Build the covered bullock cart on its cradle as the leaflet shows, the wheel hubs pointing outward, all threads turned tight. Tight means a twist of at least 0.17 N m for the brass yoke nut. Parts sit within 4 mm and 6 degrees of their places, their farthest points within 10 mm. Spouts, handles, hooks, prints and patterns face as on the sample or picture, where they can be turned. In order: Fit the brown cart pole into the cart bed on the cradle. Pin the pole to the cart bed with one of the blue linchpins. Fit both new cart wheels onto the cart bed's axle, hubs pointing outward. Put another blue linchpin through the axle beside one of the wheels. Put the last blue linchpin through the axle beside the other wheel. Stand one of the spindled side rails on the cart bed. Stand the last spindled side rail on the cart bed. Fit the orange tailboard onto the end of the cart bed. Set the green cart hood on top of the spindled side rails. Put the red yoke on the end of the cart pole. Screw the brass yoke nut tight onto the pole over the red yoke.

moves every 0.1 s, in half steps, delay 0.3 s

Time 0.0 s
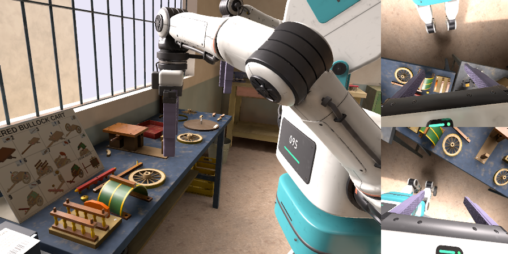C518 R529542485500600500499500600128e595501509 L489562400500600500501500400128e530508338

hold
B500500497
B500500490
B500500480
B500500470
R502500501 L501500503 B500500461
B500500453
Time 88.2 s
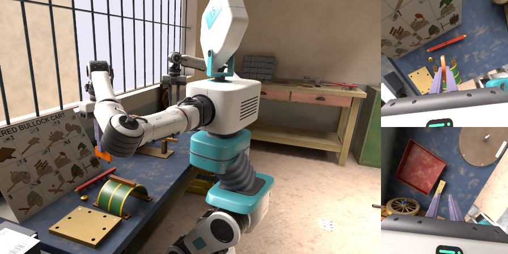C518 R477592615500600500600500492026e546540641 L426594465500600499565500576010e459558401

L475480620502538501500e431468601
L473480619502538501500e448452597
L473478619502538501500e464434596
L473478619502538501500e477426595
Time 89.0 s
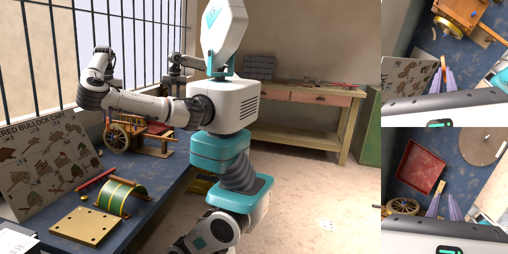C518 R477592615500600500600500492026e546540641 L414584517501600499596500529010e427542444

L472480621502536501500e511484628
L471484619502538501500
L475490605504534502500
L478496589504528502500
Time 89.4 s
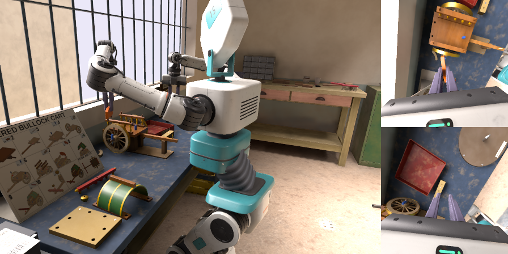C518 R477591615500600500600500492026e546540641 L409579543501600499600499502010e427533470

L481498577502524501500
L485506559502518501500
L488512541502514501500
L489516530502510501500
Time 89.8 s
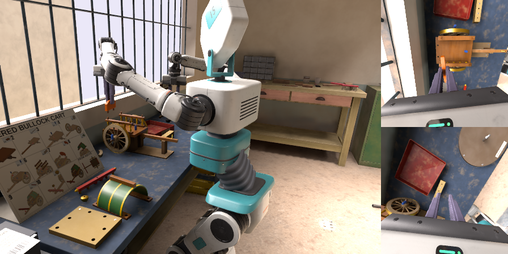C518 R477592615500600500600500492026e546540641 L404577564501600499598499479010e433532497

L489514530500508500500
L494528524499508502500
L500548515499506502500
L496560505
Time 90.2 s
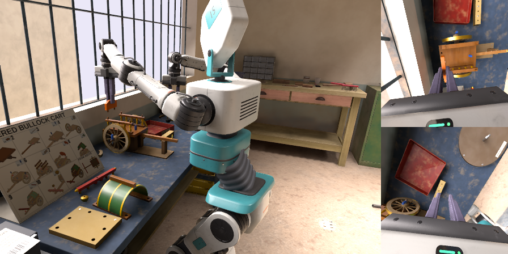C518 R477592615500600500600500492026e546540641 L401579573501600500595500469010e441534513

L498566504
L501558503
L500542500
L500524500
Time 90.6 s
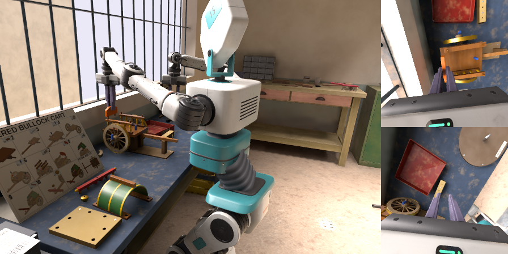C518 R477592615500600500600500492026e546540641 L401590576500600499594500466010e442539516

L500510500
hold
hold
L500500500
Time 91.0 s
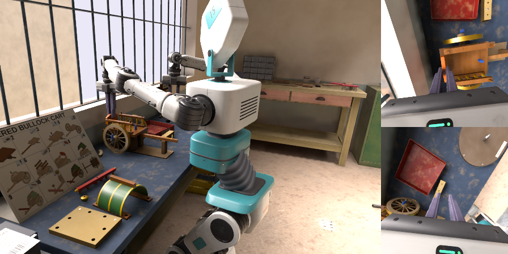C518 R477592615500600500600500492026e546540641 L401598576500600500594500466010e437543512

L500502500
L500508500
L500510500
L500512500501500498500
L500514500
L500516500
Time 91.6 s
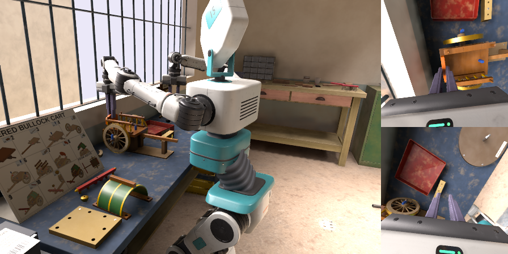C518 R477592615500600500600500492026e546540641 L401599576500600500594500466010e437543511

L500518500
L500518500
L500516500
hold
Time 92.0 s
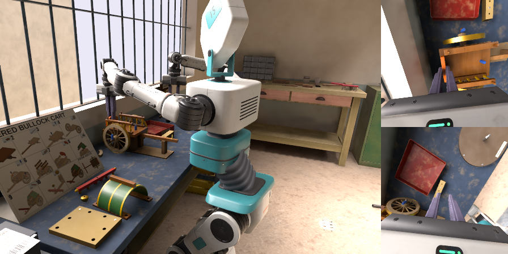C518 R477592615500600500600500492026e546540641 L401601576501600500594499466010e436545511

hold
hold
L500510500
L500514500
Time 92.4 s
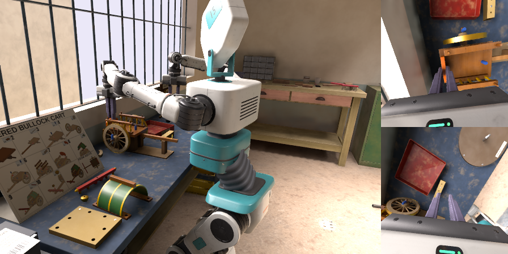C518 R477592615500600500600500492026e546540641 L401603576500600500594500466010e435545510

hold
hold
L500508500
L500502500500500500516
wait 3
L500498500
hold
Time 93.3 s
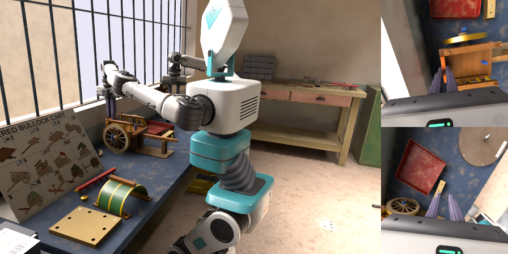C518 R477592615500600500600500492026e546540641 L401603576500600500594500466014e435545510

hold
L500500500
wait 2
L500492500
L500480500
L503464499
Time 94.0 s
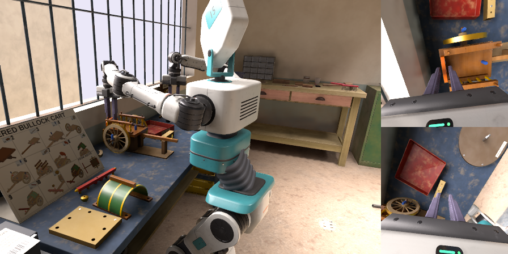C518 R477592615500600500600500492026e546540641 L401603576500600500594500466026e435545510

L508454492500502500500
L521458472501510498500
L535468450502516496500
L547478429502522496500
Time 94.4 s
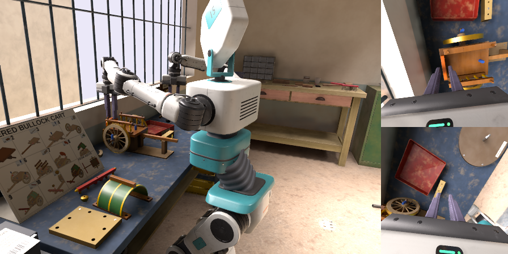C518 R477592615500600500600500492026e546540641 L401598576500600500594500466026e436543511

L556486413501528494500
L556498398501534494500
L552506387501540492500e476506378
L546510381502546490500
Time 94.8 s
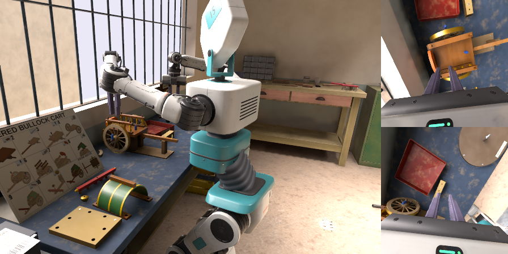C518 R477592615500600500600500492026e546540641 L410591564502600501588499453026e430539495

L541514378500548489500
L538520379500548489500
L537520378500548489500
L536520376501548492500
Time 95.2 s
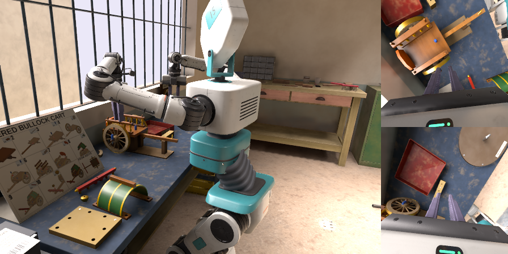C518 R477592615500600500600500492026e546540641 L420592540507600502570497428026e424540469

L534520375501548492500
L534520375500548489500
L533520377500548489500e550528397
L533522377500550491500e560524400
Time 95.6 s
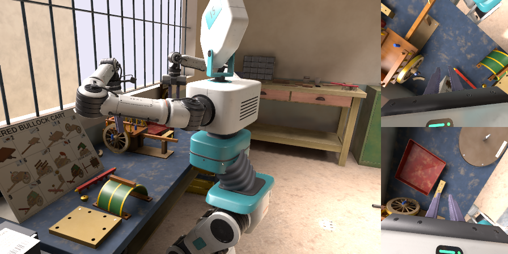C518 R477592615500600500600500492026e546540641 L428596514513599500540495408026e426547444

L534520375500550491500
L534520375501548492503
L532520374501548492500
L530518389500544491500
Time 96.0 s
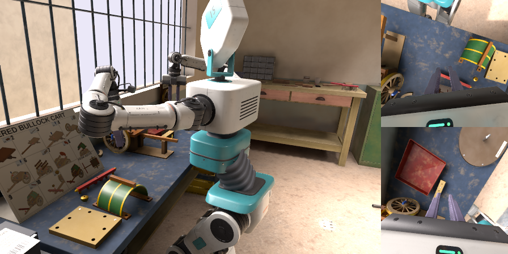C518 R477592615500600500600500492026e546540641 L435601487518598496505496400026e437554421

L522512416499534493500
Re500502500 L516510435500526496500e557500466
L515510441500522496500e557492471
L515508446500520496500e553490475
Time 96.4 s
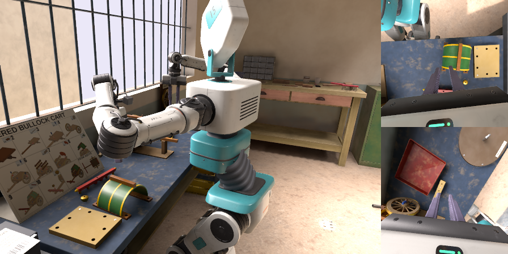C518 R477592615500600500600500492026e546540641 L442604463521597492472498404029e455560404

L511506455499518497500e545486483
L507504470498512499500e529486489
L503502488
L499500497500502500500
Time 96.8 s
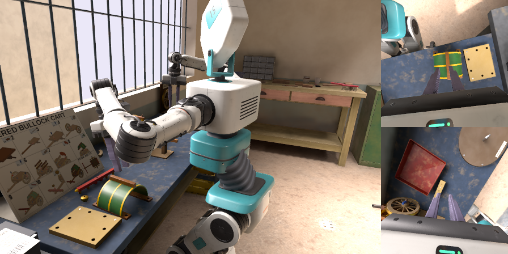C518 R477591615500600500600500492026e546540641 L445606451523597489457500410029e468560397

hold
hold
L500504500
L500518500
